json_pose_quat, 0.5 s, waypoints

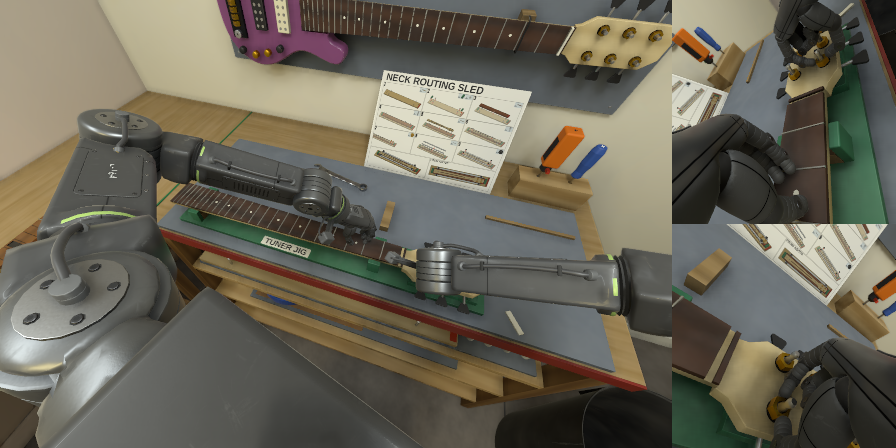R 467 26 64, 0 0 -100, 100 -4 0, 7, tips 8 25 92, 16 52 93, 5 37 53, -9 36 47, -18 35 43. L 447 197 82, 0 0 -100, -73 68 0, 20, tips 13 -23 105, 17 -56 105, 3 -56 105, -11 -56 102, -23 -58 92. Base. Head 33 52. Camera 114 42 615, 51 34 -79, 55 -84 0
{"right": {"position": [0.467, 0.026, 0.064], "rotation": [0.001, 0.721, 0.693, 0.000], "gripper": 0.007, "thumb": [0.008, 0.025, 0.092], "index": [0.016, 0.052, 0.093], "middle": [0.005, 0.037, 0.053], "ring": [-0.009, 0.036, 0.047], "little": [-0.018, 0.035, 0.043]}, "left": {"position": [0.447, 0.197, 0.082], "rotation": [0.001, -0.399, 0.917, 0.000], "gripper": 0.020, "thumb": [0.013, -0.023, 0.105], "index": [0.017, -0.056, 0.105], "middle": [0.003, -0.056, 0.105], "ring": [-0.011, -0.056, 0.102], "little": [-0.023, -0.058, 0.092]}, "base": [0.000, 0.000, 0.000], "head": [0.583, 0.909]}

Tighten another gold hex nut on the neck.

{"right": {"position": [0.468, 0.023, 0.096], "rotation": [0.001, 0.684, 0.730, 0.000], "gripper": 0.014, "thumb": [0.012, 0.020, 0.091], "index": [0.014, 0.057, 0.092], "middle": [0.005, 0.036, 0.059], "ring": [-0.008, 0.033, 0.051], "little": [-0.017, 0.033, 0.048]}, "left": {"position": [0.447, 0.199, 0.073], "rotation": [0.001, -0.400, 0.917, -0.001], "gripper": 0.026, "thumb": [0.013, -0.017, 0.105], "index": [0.017, -0.058, 0.105]}}
